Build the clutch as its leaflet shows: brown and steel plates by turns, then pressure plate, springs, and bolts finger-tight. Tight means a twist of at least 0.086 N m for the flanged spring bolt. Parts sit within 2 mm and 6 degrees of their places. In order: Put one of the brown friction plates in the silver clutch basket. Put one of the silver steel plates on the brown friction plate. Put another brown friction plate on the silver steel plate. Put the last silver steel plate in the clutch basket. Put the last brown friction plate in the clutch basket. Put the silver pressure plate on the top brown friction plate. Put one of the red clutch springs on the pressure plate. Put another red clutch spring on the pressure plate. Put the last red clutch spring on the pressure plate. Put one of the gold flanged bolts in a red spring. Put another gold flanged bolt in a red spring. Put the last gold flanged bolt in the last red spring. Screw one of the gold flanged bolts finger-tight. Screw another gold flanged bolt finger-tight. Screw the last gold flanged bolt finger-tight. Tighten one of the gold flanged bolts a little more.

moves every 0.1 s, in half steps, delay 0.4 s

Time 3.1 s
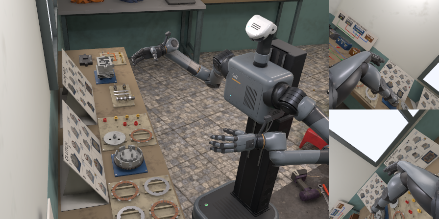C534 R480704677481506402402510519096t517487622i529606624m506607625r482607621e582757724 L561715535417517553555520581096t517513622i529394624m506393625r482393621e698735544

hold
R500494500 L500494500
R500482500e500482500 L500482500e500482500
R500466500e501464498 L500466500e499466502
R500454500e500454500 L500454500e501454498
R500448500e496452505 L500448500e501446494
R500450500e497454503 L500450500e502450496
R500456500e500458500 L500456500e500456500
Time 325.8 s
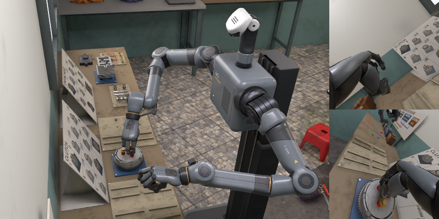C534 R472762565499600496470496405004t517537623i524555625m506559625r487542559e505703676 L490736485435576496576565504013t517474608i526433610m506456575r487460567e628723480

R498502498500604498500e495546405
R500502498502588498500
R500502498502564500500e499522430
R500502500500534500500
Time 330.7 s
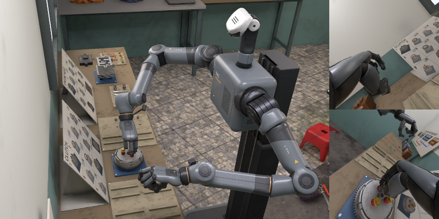C534 R472762565500600496514496401004t517537623i524555625m506559625r487542559e499695670 L490736485435576496575565504013t517474608i526433610m506456575r487460567e628723480

R504502498500598500500i499489495m500488494r500501499
R502502496500604498500
R500502496500606498500
R500502498500608498500e499560409
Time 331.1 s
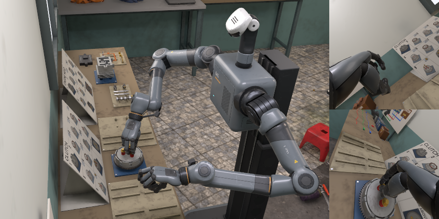C534 R472762565498600496462496408004t517537623i524555625m506559625r487542558e505703676 L490737485435576496576565504013t517474608i526433610m506456575r487460567e628723480

R500502498500596500500e493538409
R500502498502578500500
R500502500500550498500
R500502500500520498500
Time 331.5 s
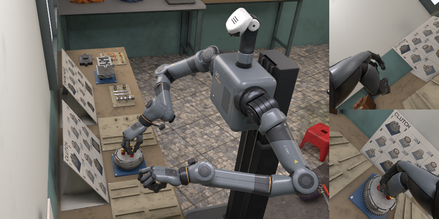C534 R472762565495600498405495470004t517537623i524555625m506559625r486543557e508721666 L490736485435576496576565504013t517474608i526433610m506456575r487460567e628723480

hold
R502502500500500500500
hold
Rt502517493i499489496r500500499
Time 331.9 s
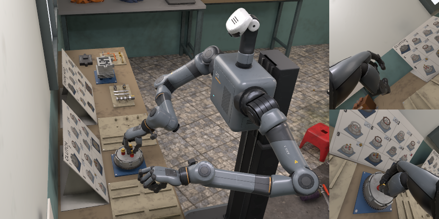C534 R472762564495600501402495518004t517537623i524555624m506559625r486543557e508728650 L490737485435576496576565504013t517474608i526433610m506456575r487460567e628723480

Rt501508497i500495498m500494497
R502500500t500499500i500501500m500499500r500500501
R502498500500492500500m500501500r500500501
R502496502500482500500t500498500i500502500m500502500
R502496502498454500500t500498500i500502500m500502500e493474552
R502498502498418500500t500497500i500503500m500503500
R504498504500396500500t500494500i501508500m500506499r500498504
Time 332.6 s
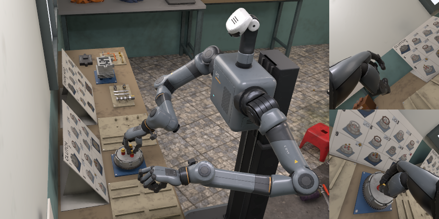C534 R472762564495600501402495518005t517537623i524556625m506560625r486543557e508728649 L490736485435576496576565504013t517474608i526433610m506456575r487460567e628723480

R503498506498390500500t500494500m500504499r500499505e501432595
R501498506498390500500m500501500r500499505
R500498504498396500500r500499505
R498496502496404500500r500499504
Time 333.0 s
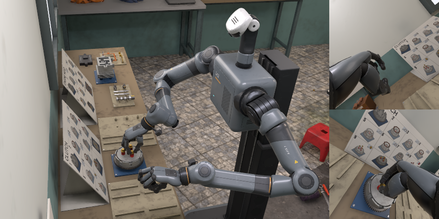C534 R472762564495600499402495482010t517534623i525559625m506562625r486543557e507723660 L490737484435576496575565504013t517474608i526433610m506456575r487460567e628723480

R496496502496416500500r500499503
R494496503498424500500
R494498503500426500500
R496498502500426500500
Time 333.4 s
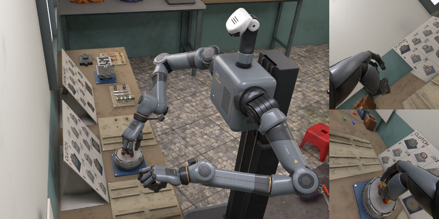C534 R473762565497600497446496416021t517529623i525566625m506566625r487541563e506707676 L490736485435576496575565504013t517474608i526433610m506456575r487460567e628723480

R498496498498424498500e484528454
R496496498498416498500
R496500500500402500500
R496500498500392500500i500499500m500499499
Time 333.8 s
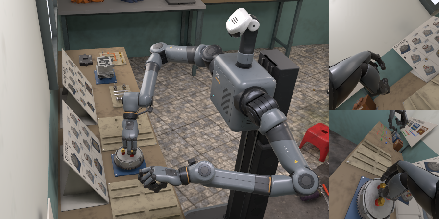C534 R472762566499600496504496400021t517528623i525566625m506565625r487540566e500694673 L490736485435576496575565504013t517474608i526433610m506456575r487460567e628723480

R496498496500388500500t500505499i500497499m500496498r500500499
R498498496502398500500t500501501i500498500m500497500r500500501
R500500498502418500500t500503500i500496500m500496500
R500502500502448500500t500503501m500497501r500500501e498490438
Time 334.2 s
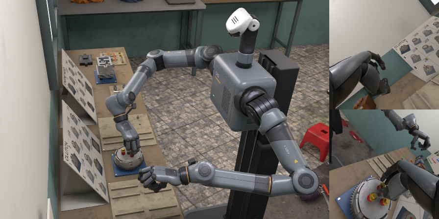C534 R471762566502600496563495423021t517528623i525566625m506565625r487540566e496699659 L490736485435576496576565504013t517474608i526433610m506456575r487460567e628723480

R500502502502478500500t500504500i500495500m500496500
R500500502502496500500t500504500i500495500m500501500
Rt500505500i500495500m500501500
R500500500500502500500t500499500i500495500
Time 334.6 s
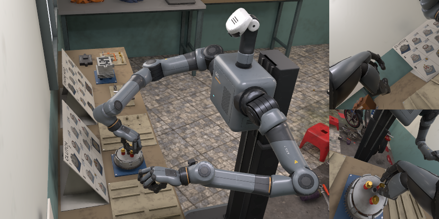C534 R471762565505600498599495486016t517530623i525563625m506562624r487540567e493700637 L490737484435576496576565504013t517474608i526433610m506456575r487460567e628723480

R500500500500502500500t500499500i499495500
R500500500500514500500t501506498i500497499m500497499r500500499
R500502500500532500500t501510497i500496498m500496498r500500498
R502502502500556500500t501510497m500495498r500500497
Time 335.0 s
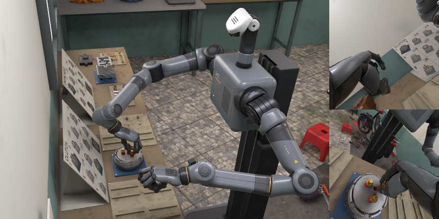C534 R471762566505600500600495495008t517535624i524558625m506561625r487540567e493699633 L490736485435576496575565504013t517474608i526433610m506456575r487460567e628723480

R502500502500584500500t501509498i500495498r500500497e507504595
R504500502500602500500t501509498m500494498r500500497
R504500500500606498500t501510497i500494498m500493497r500500497
R504500500498602498500t502511497i499493498e527488599
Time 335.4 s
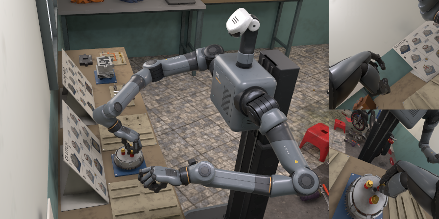C534 R471762566505600499599495487006t517536623i524556625m506561625r487540567e493699637 L490736485435576496575565504013t517474608i526433610m506456575r487460567e628723480

R504502500498592500500t502512496i499493497m500492496r500501498
R504502500500586500500
R504502498500582498500t502514495i499491497m500490496r500501498e526504549
R504502498498578498500e531536537
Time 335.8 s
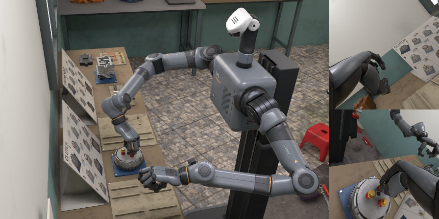C534 R471762566503600497563496422004t516538623i524556625m506561625r487540562e496700659 L490736485435576496575565504013t517474608i526433610m506456575r487460567e628723480

R504502498500580500500t503516494i499490496m500490495r500501498
R504502496500586500500t503517494m500489495
R504502496500592500500t503518493i499489495m500488494r500501498
R502502496500598500500
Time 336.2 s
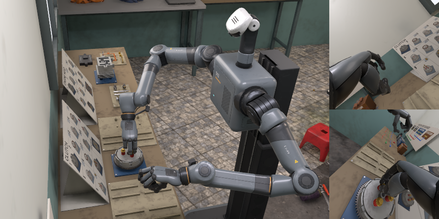C534 R472763566500600496500496400004t516538623i524556625m506560625r487541560e502697673 L490736485435576496575565504013t517474608i526433610m506456575r487460567e628723480

R500502496502604500500
R498502496502606500500e502568416
R498502496502604500500e493546405
R498502498502588500500
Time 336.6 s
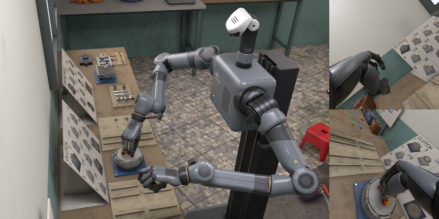C534 R472763565497600496440495420004t516538623i524556625m506561625r487542558e508711675 L490736485435576496576565504013t517474608i526433610m506456575r487460567e628723480

R498502500502568498500e499524428
R498502500502538498500
R500502500502512500500
hold
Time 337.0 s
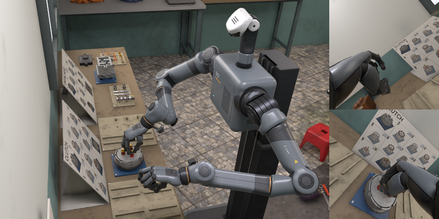C534 R472763564495600499401495487003t517538623i524556625m506560625r486543557e509726659 L490736485435576496576565504013t517474608i526433610m506456575r487460567e628723480

Rt503516494i499491496m500489495r500500499
Rt502510497i500494498m500493497
R500500502t500503499i500498499m500498499r500501500
R500498502500496500500t500499500i500501500m500501500r500500501
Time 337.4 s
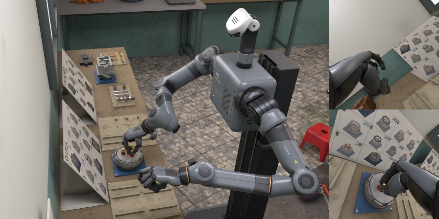C534 R472763564495600501402495519003t517538623i524555624m506560625r486543557e509729649 L490736485435576496575565504013t517474608i526433610m506456575r487460567e628723480

R500498502500488500500t500499500i500501500m500501500
R500496502500474500500t500498500i500502500m500502500
R502498502500440500500t500498500i500502500m500503500
R502498504498406500500t500494500i501507500m500506500r500499501e497452596
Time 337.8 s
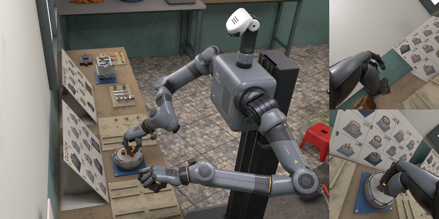C534 R472762564495600501402495518004t517538623i524556625m506560625r486543556e509729649 L490736485435576496575565504013t517474608i526433610m506456575r487460567e628723480

R503498506498392500500t500493500i501507500m500504500r500499505
R503496506498390500500m500501500r500498506e498428586
R502498504498392500500r500499506
R500498502498394500500i500501500r500499504
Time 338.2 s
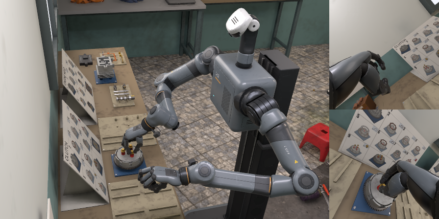C534 R472762564495600501400495502008t517535623i524558625m506562625r486543557e508726656 L490737485435576496575565504013t517474608i526433610m506456575r487460567e628723480

R498496502496406500500r500500503
R496496502496418498500
R496498504498424498500
R494498501498424500500r500500501
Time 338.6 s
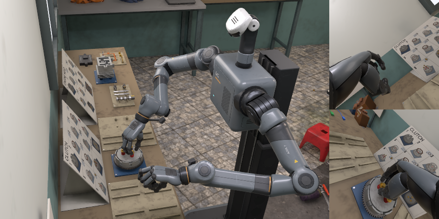C534 R472762565496600498437496423021t517529623i525565625m506566625r487541563e507711675 L490736485435576496575565504013t517474608i526433610m506456575r487460567e628723480

R496496498500422500500e480514454
R498494498500416500500e482536440
R498498500500404498500
R496500498500394498500m500499500
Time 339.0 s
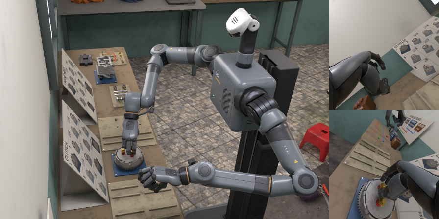C534 R472763566500600496497496400021t517528623i525565625m506566625r487541566e501696674 L490736485435576496575565504013t517474608i526433610m506456575r487460567e628723480

R496498496500390500500t501506499i500497500m500496499r500500499
R498498496500394500500t500503500m500496500r500499500
R500500496500412498500t500504500i500495500m500495500r500499500e491486399
R500502498502438500500i500495500m500495500
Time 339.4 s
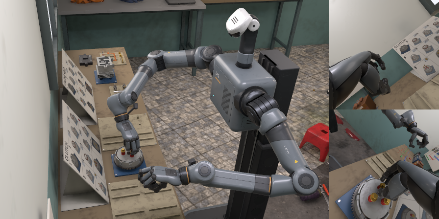C534 R471762566502600496558496419021t517528623i525565625m506566625r487540567e497700661 L490736485435576496575565504013t517474608i526433610m506456575r487460567e628723480

R500500500502468500500t500503500i500495500m500495500
R500500500502492500500t500503501i500495500m500501500r500501500
Rt500503500i500495500
R500500502500502500500t500502500m500501499
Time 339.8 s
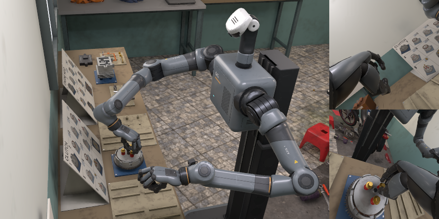C534 R471762566505600498598494481014t517532623i525562625m506561625r487540567e493700638 L490737484435576496576565504013t517474608i526433610m506456575r487460567e628723480

R500500500500502500500t501506498i500496498m500494498r500500499
R500502500500508500500t501512496i500494497m500490497r500500497
R500502500500526500500t501514495i499493497m500489496
R500500502500550500500t501514495r500500497
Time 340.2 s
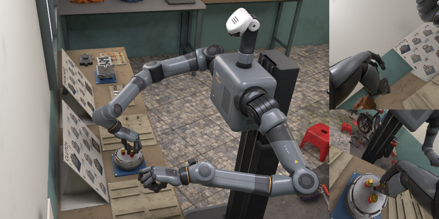C534 R471762566505600500600495494008t517535624i524557625m506561625r487540567e493699633 L490736485435576496575565504013t517474608i526433610m506456575r487460567e628723480

R502500502500578500500t502515494i499492497m500490496r500500497e504506585
R502500502500598500500t502517493i499491496m500488495r500500497
R504500502500604500500r500500497
R504500502500604498500t501517493i499490496r500500497e526492603
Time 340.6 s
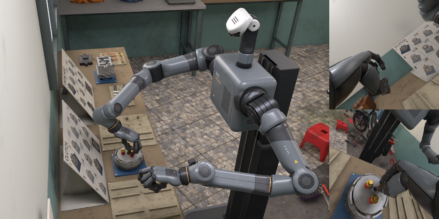C534 R471762566505600499599495485004t517537623i524556624m506559625r487540564e493700636 L490736485435576496575565504013t517474608i526433610m506456575r487460567e628723480

R502502500500596498500
R502502500500588500500r500501498
R504502500500584500500e525496553
R504502500500582498500e530528541
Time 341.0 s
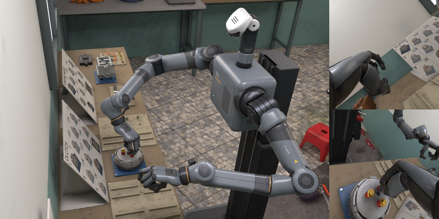C534 R471763566503600496567496426004t517538623i524556624m506559625r487541561e496701658 L490736485435576496575565504013t517474608i526433610m506456575r487460567e628723480

R504502500500582498500r500501499
R504502498500586498500
R504502498500590498500
R502502498500598498500
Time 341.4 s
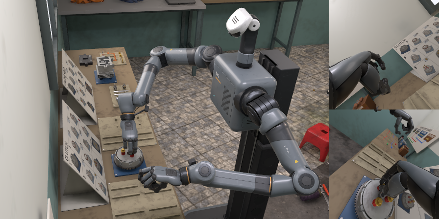C534 R472763565499600495505495400004t517537623i524555624m506559625r487541558e502699673 L490736485435576496575565504013t517474608i526433610m506456575r487460567e628723480

R502502496500604498500
R500502496502606500500
R500502498502606498500e499554403
R498502498500592498500e495532409
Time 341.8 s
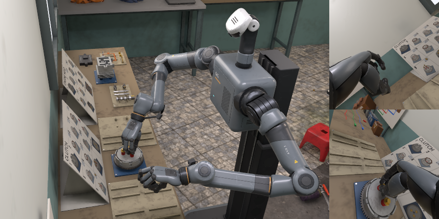C534 R472763565497600496443495418004t517538623i524556624m506559625r487542557e508712676 L490736485435576496576565504013t517474608i526433610m506456575r487460567e628723480

R498502498502572498500
R500502500502544498500
hold
hold
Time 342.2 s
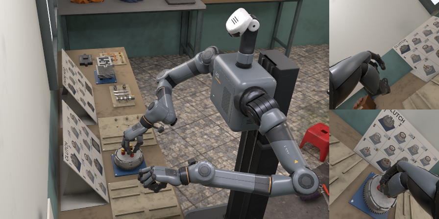C534 R472763564495600499402495483004t517537623i524556624m506559625r487542557e510727660 L490736485435576496576565504013t517474608i526433610m506456575r487460567e628723480

R502500500t501515494i499493497m500490495
R502498500500496500500t500506498i500497499m500496498
R502496502498488500500t500499500i500501500m500501500
R502496502498474500500t500499500
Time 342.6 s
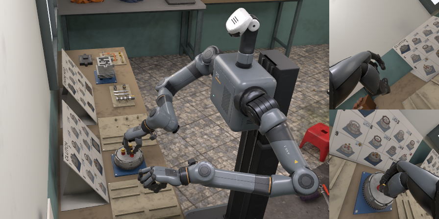C534 R472763564495600501402495519004t517537623i524555624m506559625r487542557e510730649 L490737485435576496576565504013t517474608i526433610m506456575r487460567e628723480

R502496502500440500500t500498500i500502500m500502500e492470566
R504496504500408500500t500498500i500502500m500502500
R503498506498394500500t500495500i500505500m500504500
R503500506498390500500t500493501i501508500m500504500r500499505e498428588
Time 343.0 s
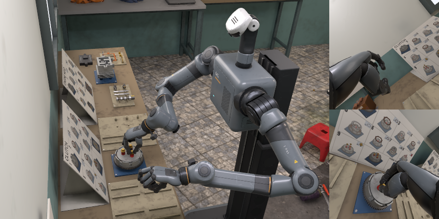C534 R472763564495600501401495514005t517536623i524556624m506559625r487542557e510730650 L490737485435576496576565504013t517474608i526433610m506456575r487460567e628723480

R502498504498392500500t500495501i501508500
R500498502498394500500i500504500r500499505
R498500502498406500500r500499505
R494498503498418500500r500499504
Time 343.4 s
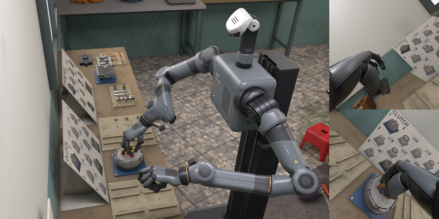C534 R472762565495600498411495455011t517533623i525559625m506563625r487542557e509722667 L490736485435576496575565504013t517474608i526433610m506456575r487460567e628723480

R496498504498422498500
R496496504498422498500r500500502
R496496502500420500500r500500501
R496496498500412500500
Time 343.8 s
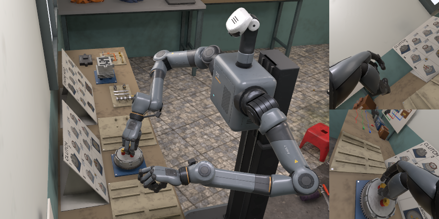C534 R472763565498600496468496405021t517528624i525566624m506565625r487541563e505704676 L490736485435576496575565504013t517474608i526433610m506456575r487460567e628723480

R496498498500400498500
R496498498500392498500t500502499m500499499
R498500496500390498500t500506499i500498500m500497499r500500499
R500500496500398498500t500502500i500499500m500498500r500500501
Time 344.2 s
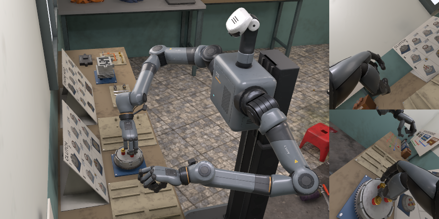C534 R472762566500600496527496404021t517528624i525566624m506565625r487540567e499697669 L490736485435576496575565504013t517474608i526433610m506456575r487460567e628723480

R500500498502418500500t500503500i500496500m500496500r500500501e491486405
R500500500502444500500t500503500i500496500m500496500
R500500500502474500500i500495500m500495500
Rt500503500i500495500m500499500r500500499
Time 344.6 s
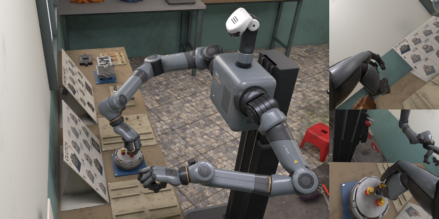C534 R471762566504600497587495451018t517530623i525565624m506564624r487540566e494700648 L490736485435576496576565504013t517474608i526433610m506456575r487460567e628723480

R500500502500502500500t500501500i500495500m500501500
Rt500498500i500495500
R500500500500502500500i500495500
R500500500502512500500t500499500i500497500m500499500
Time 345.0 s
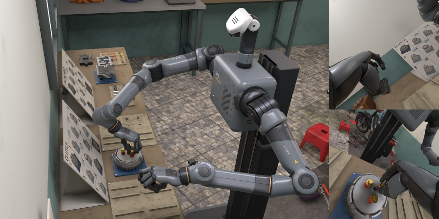C534 R471762566505600499600495493010t517534623i525561625m506560625r487540567e493699634 L490736485435576496575565504013t517474608i526433610m506456575r487460567e628723480

R500500500500530500500t500507498i500496498m500496498r500500499
R500502500500554500500t501515496i499493497m500493497r500500497
R502502502500582500500t502520493i499491495m500490495
R504500502500600500500r500500497e515498614
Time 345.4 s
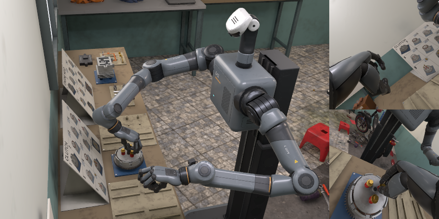C534 R471762566505600499600495492009t517534623i524556625m506561625r487540566e493699634 L490736485435576496576565504013t517474608i526433610m506456575r487460567e628723480

R504500502500604500500i499490496m500489496r500500497
R504500500498602498500i499489496m500489495r500500497
R504500500498594500500r500500497
R502500500500586500500r500500497
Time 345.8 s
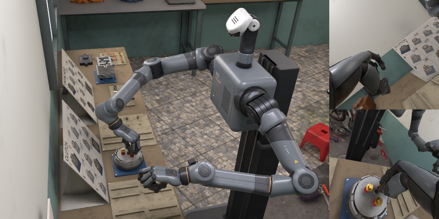C534 R471763566504600498588495453004t517537622i524555624m506560624r487540564e494700647 L490736485435576496575565504013t517474608i526433610m506456575r487460567e628723480

R504502500500582498500e524496548
R504500500498578498500e530532539
R504500498500578498500r500501499
R504500498500584500500
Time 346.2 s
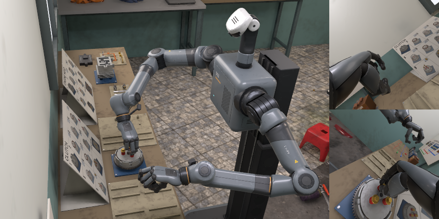C534 R472763566501600496531496405004t517538622i524555624m506560625r487540560e499698668 L490736485435576496575565504013t517474608i526433610m506456575r487460567e628723480

R504500496500590500500
R502500496500598500500r500501499
R502500496500604500500
R500500496500606500500e504568420
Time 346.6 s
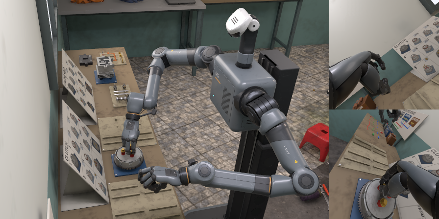C534 R472763565499600495479495402004t517538622i524555625m506560625r487540558e505703676 L490737485435576496576565504013t517474608i526433610m506456575r487460567e628723480

R498502498502604498500e493546407
R498500498502590498500
R498500500502570500500e499524426
R500500500502540500500
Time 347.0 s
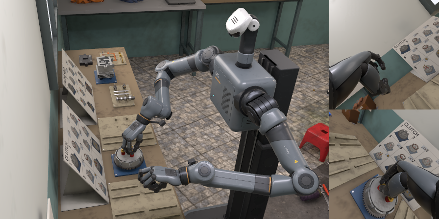C534 R472763565496600497415495448004t517538622i524555625m506560625r487542557e509720669 L490736485435576496576565504013t517474608i526433610m506456575r487460567e628723480

hold
R500500502500502500500t503515495i499490496m500490496r500501499
Rt502511497i499492497m500492497
Rt502510497i499493498m500493497
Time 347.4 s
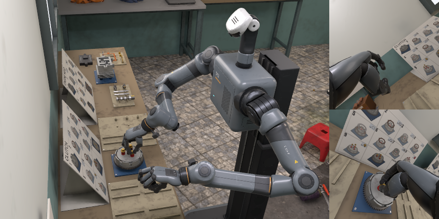C534 R472763564495600500401495513004t517538622i524555624m506560624r487542557e509728651 L490737485435576496576565504013t517474608i526433610m506456575r487460567e628723480

Rt500504499i500497499m500498499
R500498500500498500500t500500499i500501500m500501500r500499501
R502498502500488500500t500499500i500502500m500502500
R502496502500476500500t500498500i500502500m500502500
